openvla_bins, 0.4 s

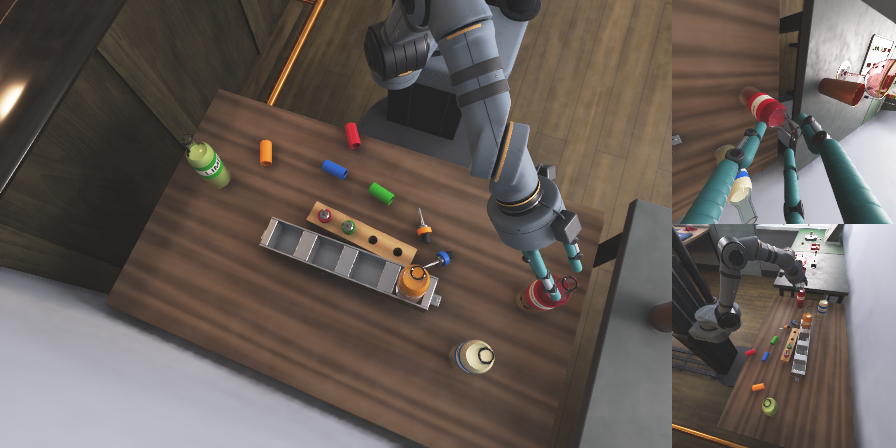R 371 86 760, 53 61 58, 84 -49 -25, 56. Camera 984, -8 -30 -95

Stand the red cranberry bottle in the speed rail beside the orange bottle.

137 138 137 128 127 126 33
